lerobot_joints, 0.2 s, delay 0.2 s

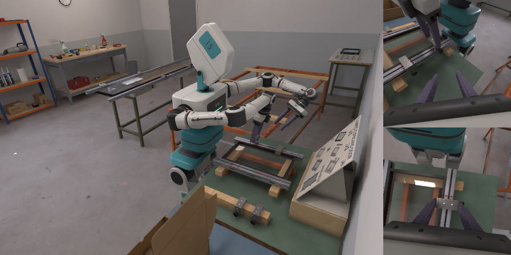R joints 102 -7 -92 80 -66 90 -93, 333 113 156, -20 0 -98, 0 100 0, 67. L joints 102 52 -110 70 -42 106 -104, 413 291 170, -51 -46 -73, -78 60 17, 56. Torso joints 376. Base. Camera 772 -1075 880, -53 71 -47, 81 58 -5
{"right_j1.pos": 101.5, "right_j2.pos": -6.8, "right_j3.pos": -91.8, "right_j4.pos": 80.2, "right_j5.pos": -66.5, "right_j6.pos": 89.7, "right_j7.pos": -93.4, "right_grip.pos": 52, "left_j1.pos": 102.3, "left_j2.pos": 51.9, "left_j3.pos": -109.5, "left_j4.pos": 70.0, "left_j5.pos": -42.0, "left_j6.pos": 106.3, "left_j7.pos": -103.9, "left_grip.pos": 44, "t1.pos": 376.0, "forward.pos": 0.0, "left.pos": 0.0, "turn_left.pos": 0.0}

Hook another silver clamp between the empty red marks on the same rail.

{"right_j1.pos": 99.1, "right_j2.pos": -7.0, "right_j3.pos": -94.4, "right_j4.pos": 80.9, "right_j5.pos": -68.4, "right_j6.pos": 86.9, "right_j7.pos": -93.6, "right_grip.pos": 43, "left_j1.pos": 102.3, "left_j2.pos": 51.9, "left_j3.pos": -109.5, "left_j4.pos": 70.1, "left_j5.pos": -42.1, "left_j6.pos": 106.1, "left_j7.pos": -104.0, "left_grip.pos": 44, "t1.pos": 377.2, "forward.pos": 0.0, "left.pos": 0.0, "turn_left.pos": 0.0}
